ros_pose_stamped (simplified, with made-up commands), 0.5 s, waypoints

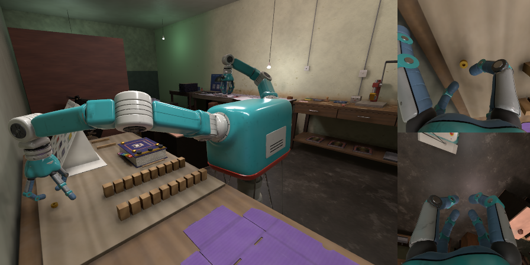R 388 -292 274, 0 -1 -100, 89 -46 0, 28, tips 0 -21 123, 21 0 123, 0 21 124, -21 0 123. L 229 773 61, 0 0 -100, 45 -89 0, 30, tips 0 21 111, 96 0 109, 0 -21 111, -95 0 110. Base. Camera -448 792 410, 69 -66 -30, -70 -72 -1
right_pose: {position: {x: 0.3882, y: -0.2924, z: 0.2738}, orientation: {x: 0.854, y: 0.520, z: -0.003, w: 0.002}}
right_gripper: {position: 0.0281}
right_thumb: {thumb_x: 0.0000, thumb_y: -0.0205, thumb_z: 0.1232}
right_index: {index_x: 0.0210, index_y: 0.0000, index_z: 0.1231}
right_middle: {middle_x: 0.0000, middle_y: 0.0210, middle_z: 0.1236}
right_ring: {ring_x: -0.0206, ring_y: 0.0000, ring_z: 0.1233}
left_pose: {position: {x: 0.2294, y: 0.7732, z: 0.0608}, orientation: {x: 0.973, y: 0.230, z: -0.001, w: 0.002}}
left_gripper: {position: 0.0295}
left_thumb: {thumb_x: 0.0000, thumb_y: 0.0215, thumb_z: 0.1112}
left_index: {index_x: 0.0956, index_y: 0.0000, index_z: 0.1087}
left_middle: {middle_x: 0.0000, middle_y: -0.0215, middle_z: 0.1110}
left_ring: {ring_x: -0.0947, ring_y: 0.0000, ring_z: 0.1099}
base: {forward: 0.0000, left: 0.0000, turn_left: 0.000}

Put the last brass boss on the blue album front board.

right_pose: {position: {x: 0.3884, y: -0.2925, z: 0.2737}, orientation: {x: 0.854, y: 0.520, z: -0.003, w: 0.002}}
right_gripper: {position: 0.0282}
right_thumb: {thumb_x: 0.0000, thumb_y: -0.0205, thumb_z: 0.1234}
right_index: {index_x: 0.0207, index_y: 0.0000, index_z: 0.1230}
right_middle: {middle_x: 0.0000, middle_y: 0.0203, middle_z: 0.1236}
right_ring: {ring_x: -0.0208, ring_y: 0.0000, ring_z: 0.1234}
left_pose: {position: {x: 0.2315, y: 0.7719, z: 0.0145}, orientation: {x: 0.973, y: 0.230, z: 0.000, w: 0.002}}
left_gripper: {position: 0.0290}
left_thumb: {thumb_x: 0.0000, thumb_y: 0.0213, thumb_z: 0.1112}
left_index: {index_x: 0.0952, index_y: 0.0000, index_z: 0.1090}
left_middle: {middle_x: 0.0000, middle_y: -0.0216, middle_z: 0.1113}
left_ring: {ring_x: -0.0969, ring_y: 0.0000, ring_z: 0.1078}
base: {forward: 0.0001, left: 0.0000, turn_left: 0.000}
